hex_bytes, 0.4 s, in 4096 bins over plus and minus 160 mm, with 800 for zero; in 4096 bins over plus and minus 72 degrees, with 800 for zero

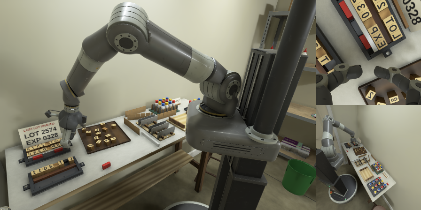R -392 507 690, -20 98 3, -11 -6 99, 21, tips 0 -24 157, 30 124 157, 0 21 160, -30 125 157. Base. Camera 571, 2 39 92, 100 -6 0

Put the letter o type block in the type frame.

7C6CEB85271F84BB7BDCC800800800800800800800800800800800800800800800
